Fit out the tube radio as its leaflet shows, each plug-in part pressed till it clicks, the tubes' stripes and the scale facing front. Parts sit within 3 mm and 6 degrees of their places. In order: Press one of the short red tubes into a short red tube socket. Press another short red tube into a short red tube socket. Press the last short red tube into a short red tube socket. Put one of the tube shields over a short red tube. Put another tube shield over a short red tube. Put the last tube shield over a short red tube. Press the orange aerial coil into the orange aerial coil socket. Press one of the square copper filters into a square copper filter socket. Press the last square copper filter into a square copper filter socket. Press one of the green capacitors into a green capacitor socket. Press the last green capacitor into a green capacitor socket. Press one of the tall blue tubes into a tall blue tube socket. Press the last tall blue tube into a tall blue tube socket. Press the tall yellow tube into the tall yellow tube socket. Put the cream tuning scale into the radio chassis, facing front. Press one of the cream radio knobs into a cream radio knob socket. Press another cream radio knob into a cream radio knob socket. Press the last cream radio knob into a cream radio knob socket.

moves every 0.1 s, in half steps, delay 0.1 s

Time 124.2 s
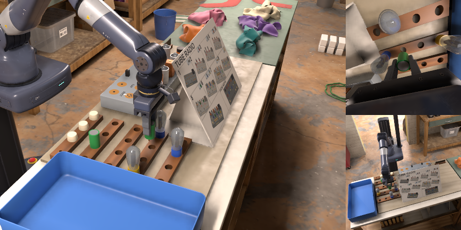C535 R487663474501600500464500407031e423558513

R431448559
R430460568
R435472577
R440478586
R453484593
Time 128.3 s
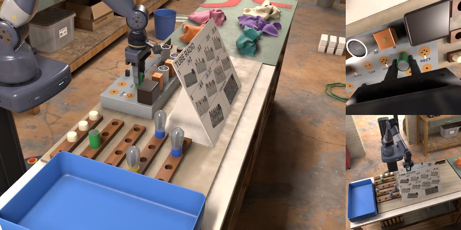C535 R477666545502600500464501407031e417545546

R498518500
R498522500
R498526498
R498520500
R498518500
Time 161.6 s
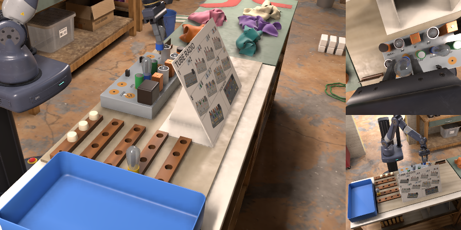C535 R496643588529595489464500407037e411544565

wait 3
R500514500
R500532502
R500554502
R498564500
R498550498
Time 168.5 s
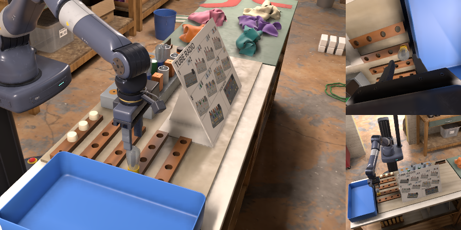C535 R480655441501600500465501406050e421568496

R498500502
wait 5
R500498502
hold
hold
hold
R498528502
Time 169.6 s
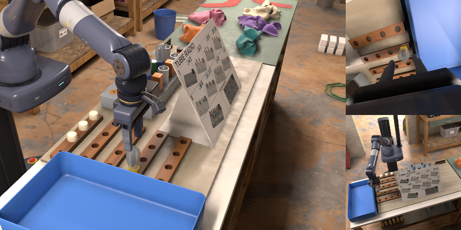C535 R480655441501600500465500407050e421567496

R498556502
R498568500
R498562500
R496546502
R498524502
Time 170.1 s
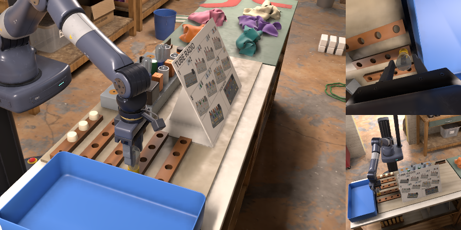C535 R480670441500600500465500407050e424573494

R498508500
hold
R498498500500500500460
R498498502500500500460
R498500502500500500460
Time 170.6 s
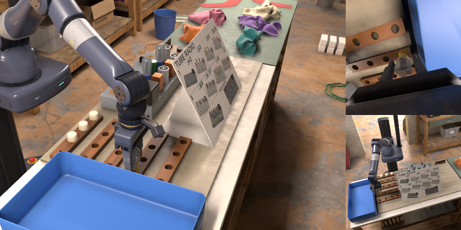C535 R480672441501600500465500407038e424574493

R500498500500500500462
hold
hold
R498498502
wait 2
R498482500
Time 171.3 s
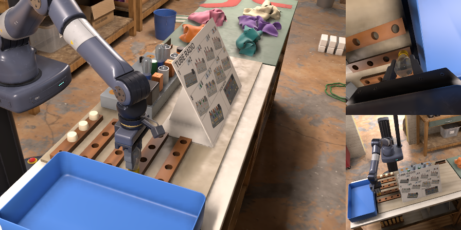C535 R480672441500600500465500407037e424574493

R498462502
R496438514
R495426530
R494426556
R491436577
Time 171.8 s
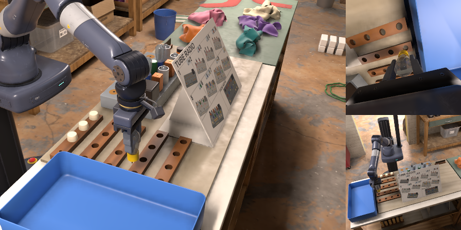C535 R479655450501600500465500407037e420564500

R487450593
R486464601
R486476605
R486482605
R486484607
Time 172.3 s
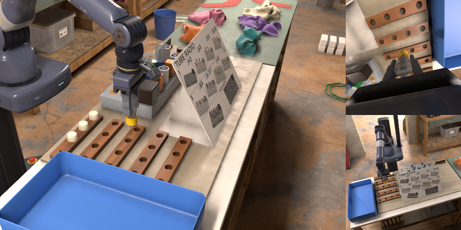C535 R476647475501600500464500407037e413548517

R486488605
R486488605
R486488607
R486488605
R486488605
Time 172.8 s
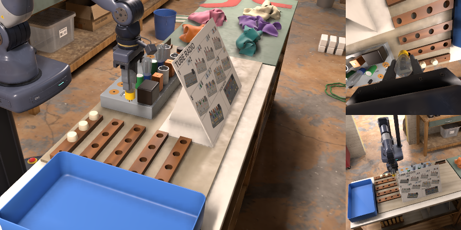C535 R473644504501600500464500407037e405540531

R486488605
R486488601
R488490585
R491494563
R496504532
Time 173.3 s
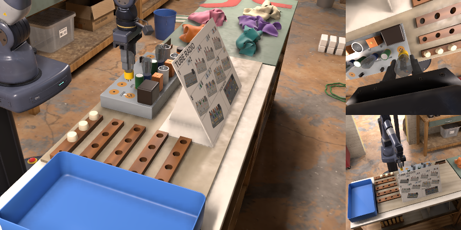C535 R469642529501600500464500407037e399536541

R499512510
R500512500
hold
hold
R498500498
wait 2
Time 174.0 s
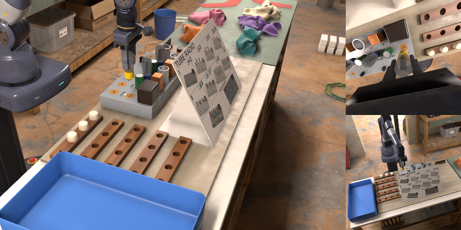C535 R470644530501600501465501407037e400537541

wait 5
R498514498
R498532498
R498554498
R498562500
R500550500
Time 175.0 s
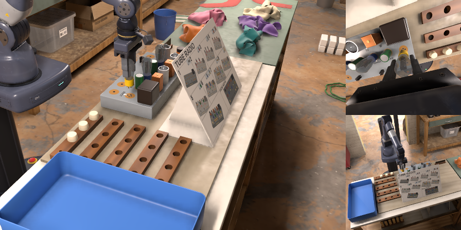C535 R470656530500600501464501407037e406540540

R498528500
R498520500
R498520498
R498514498
hold
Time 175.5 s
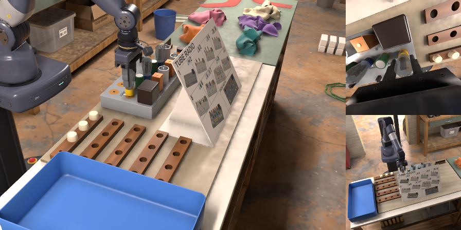C535 R470661530501600501464501407037e410542539

hold
R498502500
hold
R498510500
R498518500
R498524500
R498526500
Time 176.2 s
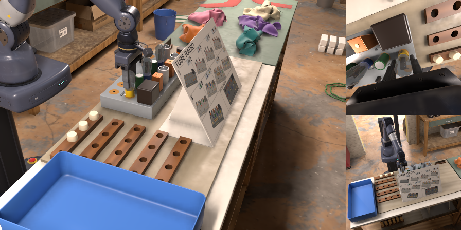C535 R470663530501600500464501407037e411542539

R498520500
hold
R498510500
R498500500
R498498500
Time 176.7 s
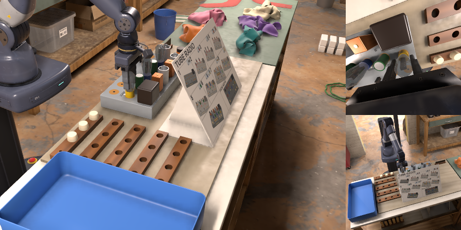C535 R470663530501600500464501407037e411542539

R498496500
hold
hold
R498496500500500500510
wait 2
R498500500
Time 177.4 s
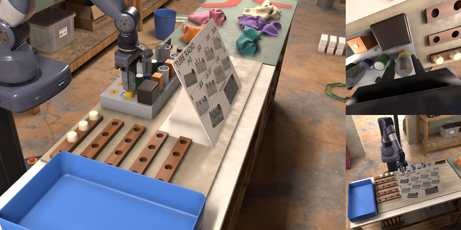C535 R470662530501600500465501407047e411542539

hold
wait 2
R498470500
R498438500
R498414504
R497402506
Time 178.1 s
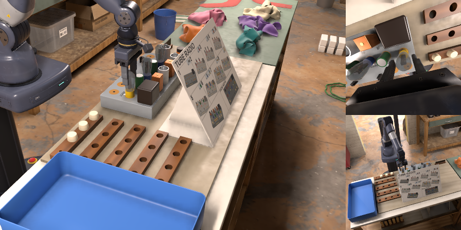C535 R470651531501600500464501407047e404538541

R497398512
R498400520500498500479
R497418540500490500500
R495446560500480500500
R497484578500472502500
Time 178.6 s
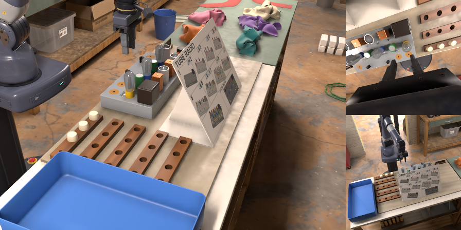C535 R469629538501600500469501405030e391534545

R498516586500466502500
R502532589500464500500
R502532587502464498500
R504532587502464500500
R506532585502464500500
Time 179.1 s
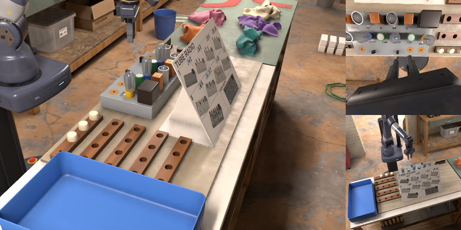C535 R469633562501600500501500400026e395535551

R510534586500464500500
R512532586500464500500
R514530586502464498500
R515530584502464498500
R517532582502464500500
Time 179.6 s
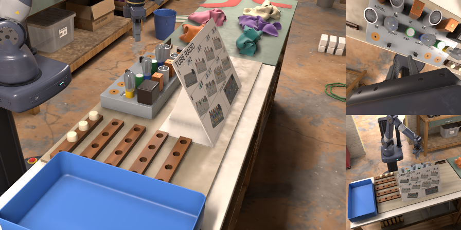C535 R473643588501600500539500408026e405540561

R521532581500466500500
R525530583500464500500
R525530583502464500500
R527530580502466498500
R529530580502464498500
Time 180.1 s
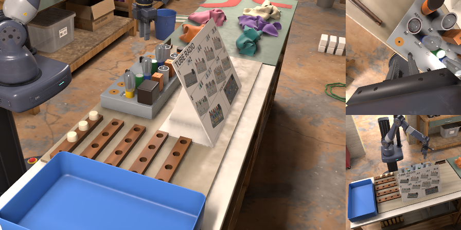C535 R479652609500600500564500424026e416550575

R531532582500464500500
R533532582500464500500
R535530581502464498500
R537530579502466498500
R541532579500468500500
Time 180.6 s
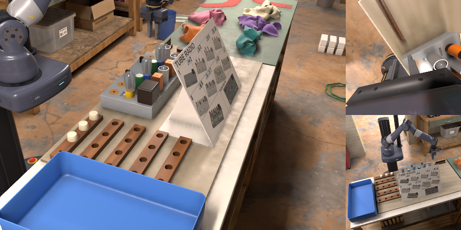C535 R488660632501600500586500450026e426567589

R541532577500474500500
R537526565502486498500
R529520550502494498500
R515516526
R505516509
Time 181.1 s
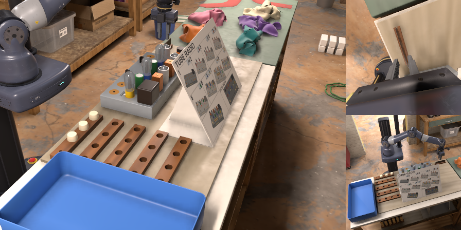C535 R498669650500600500594500465026e433587599

R500510500
R498506498
hold
hold
hold
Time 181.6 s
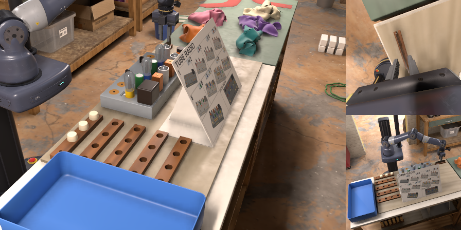C535 R498671650501600500593499464026e433588599

R502502502
R504510504
R502526502
R500536500
R498534500
R498522500
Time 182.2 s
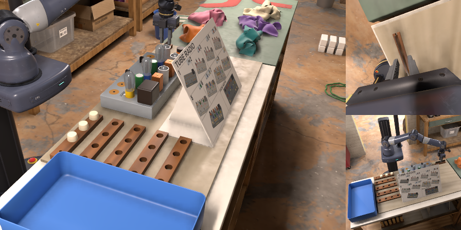C535 R499677651501600500593500464026e434593600

R498510500
hold
hold
R498498498500500500474
hold
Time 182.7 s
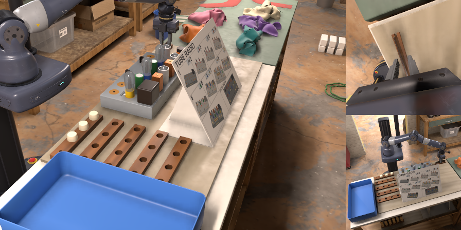C535 R499679651501600500593499464022e435594600

hold
hold
hold
hold
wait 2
R498480498
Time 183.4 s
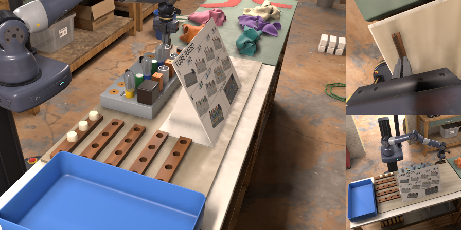C535 R499679651501600500593499464003e435594600

R498460498
R495436493
R492422485
R482416464
R473420440
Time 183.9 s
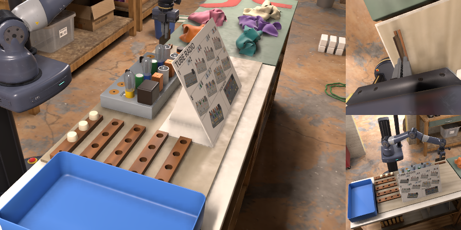C535 R496660645501600501594499465003e431581596

R465436419
R460458409
R457476402
R455486398
R455494398
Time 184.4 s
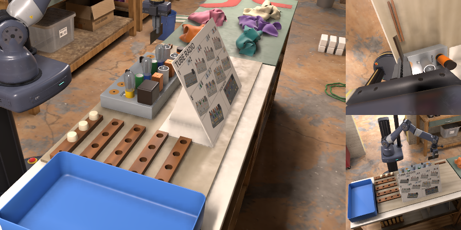C535 R487652622501600501593499464003e421557581

R455498400
R455502400
R455502398
R455500398
R457500402
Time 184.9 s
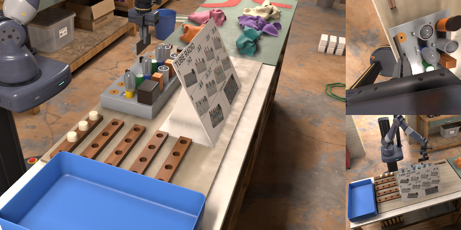C535 R475652595501600501593499464003e411544566

R463500419
R473502440
R486508468
R495514487
R498512498
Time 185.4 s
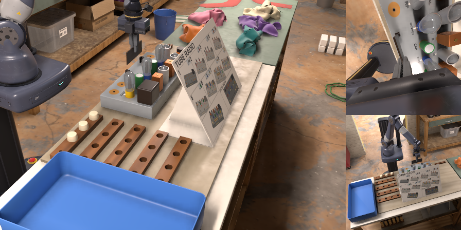C535 R469655581501600500593499464003e407541560

R498504500
hold
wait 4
R500506500
R500514500
R500514500
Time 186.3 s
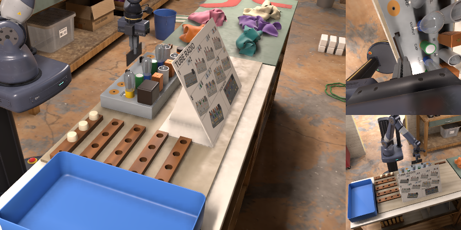C535 R470657582501600500593499464003e408542561

R498512498
R498512498
R498514498
R498508500
R498502500
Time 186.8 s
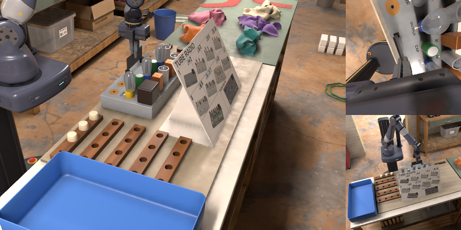C535 R470660581501600500593499464003e410543561

hold
hold
R498512498
R498524498
R498524500
R498516500
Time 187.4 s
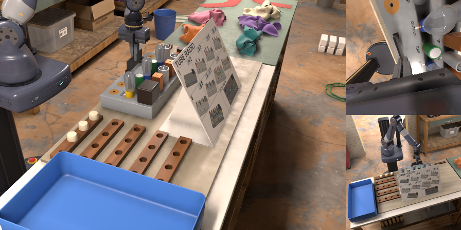C535 R470664582501600500593499464003e413545562

R498508498
hold
hold
R498500498500500500516
hold
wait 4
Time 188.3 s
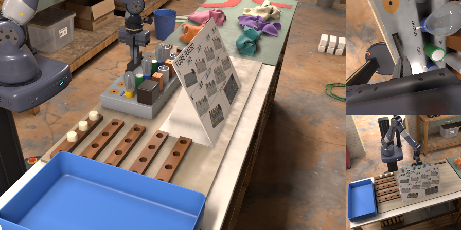C535 R470666581501600500593499464006e413545562

hold
hold
hold
hold
R490488479500504500524
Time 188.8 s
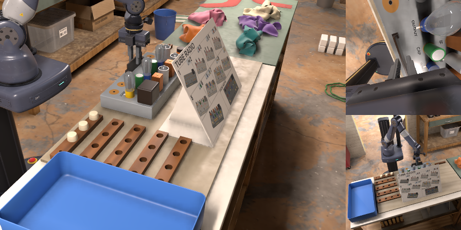C535 R470666581501600500593499464019e414545562

R481480458500510500500
R475482439500522500500
R472492428500532500500
R468498424500536500500
R466500424500536500500
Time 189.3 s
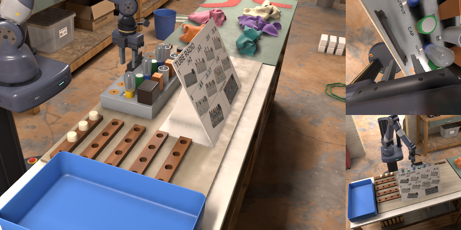C535 R463663563501600500581500442043e407540554

R466502424500536500500
R468504424500538500500
R468504424500538500500
R468504424500536500500
R468506424500536502500
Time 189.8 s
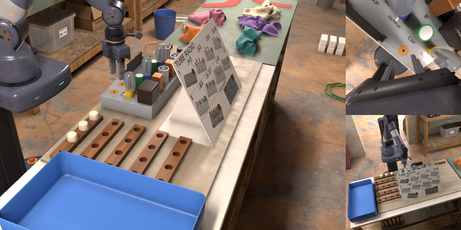C535 R454664542501600501556500417043e402538545

R470506424498536502500
R468506424498536500500
R468504424500536500500
R468504424500538500500
R470506424498538500500
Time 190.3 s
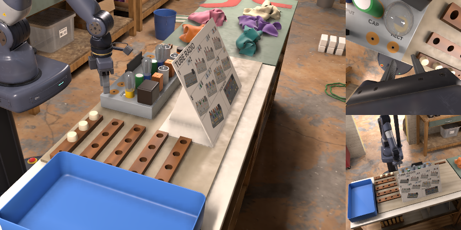C535 R447665523501600501527501404043e400537536

R470506426498536502500
R468506424500536502500
R468506424500536500500
R468506424498536500500
R470506426498536502500
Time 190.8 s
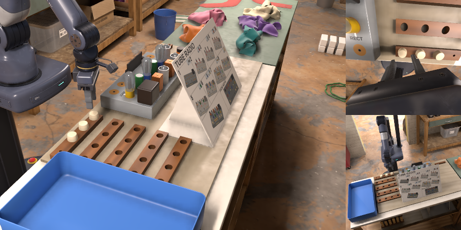C535 R439667502501600501492501400043e398538527

R470504426500536502500
R471504422500536500500
R469506422498532500500
R472506432498518500500
R478504445
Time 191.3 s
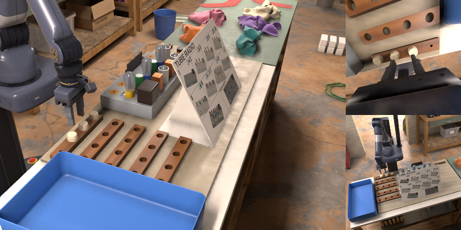C535 R431669482501600501465501407043e396541516

R488510468
R495514489
R500512500
R500506500
hold
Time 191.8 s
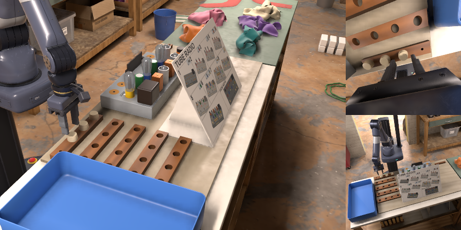C535 R429672477501600500465501406043e397542513

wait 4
R500500502
hold
hold
hold
R500524502
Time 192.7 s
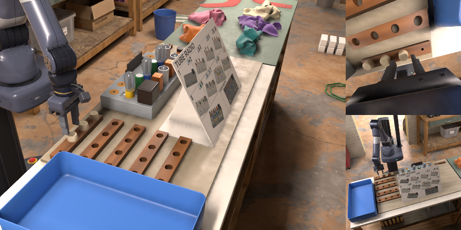C535 R429672478501600500465500406043e397542513

R500546502
R500542500
R500526500
hold
hold
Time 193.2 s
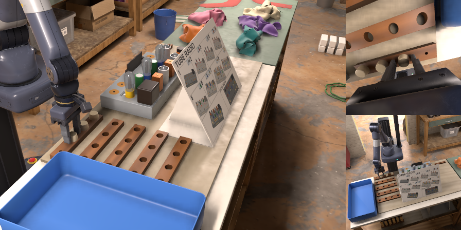C535 R430681478501600500465501406043e402547508

hold
R498500500500500500460
R500500500500500500460
R500500500500500500460
hold
hold
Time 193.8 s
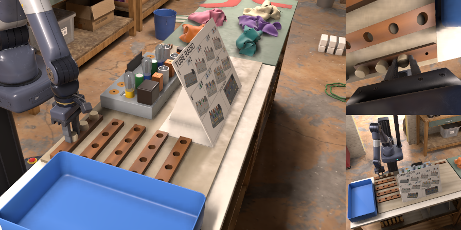C535 R430681478501600500465501406030e402547508

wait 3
R498482500
R500462502
R503440512
R509428527
R518430550
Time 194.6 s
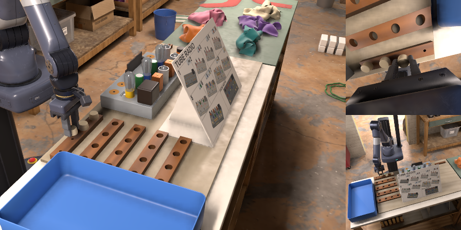C535 R431669480501600500465500406030e396541516

R528440572
R533454584
R536466591
R537476595
R539484597
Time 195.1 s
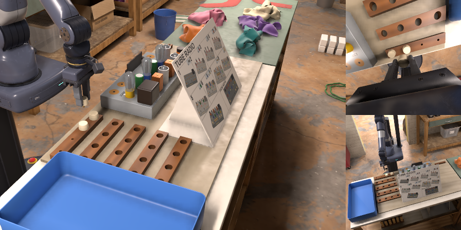C535 R439657501501600500465500406030e391535532

R541488597
R541490597
R539492597
R539492597
R541492597
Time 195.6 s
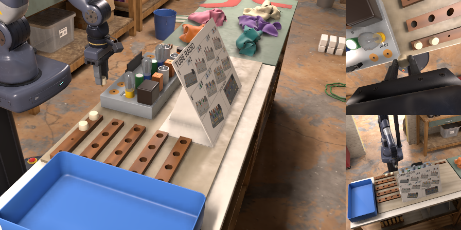C535 R450654528501600500465500406030e392534541

R539492597500502500500
R541490597
R541490597502500500500
R541492597
R541492597
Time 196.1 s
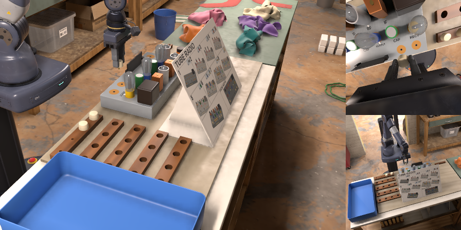C535 R461652554500600500464500407030e398536550

R541492597
R539490595
R539490597
R539492597
R541496595
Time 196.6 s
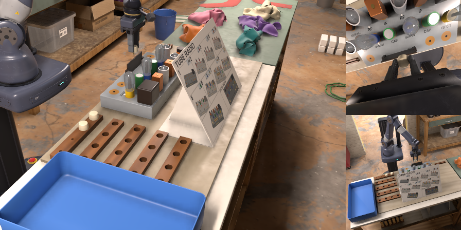C535 R473649584500600500464500407030e407541561

R539500595
R539508595500500498500
R536518589
R527530565
R516538538
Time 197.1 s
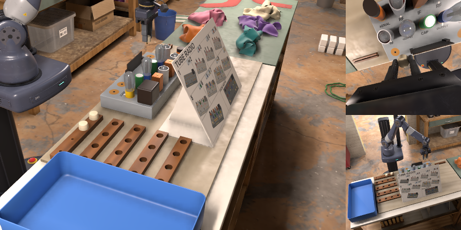C535 R483653608500600500464500407030e417551574

R506532517
R502522504
R498512498
R498506498
hold
